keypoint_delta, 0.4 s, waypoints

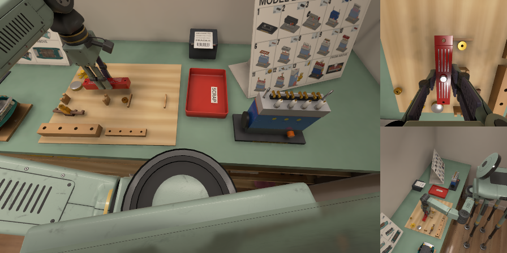R -297 382 395, 0 100 0, -2 0 -100, 31. Base. Head -8 61. Camera 448, 0 88 48, 100 0 0

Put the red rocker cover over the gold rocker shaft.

R595454477510500464493500531 B500500500
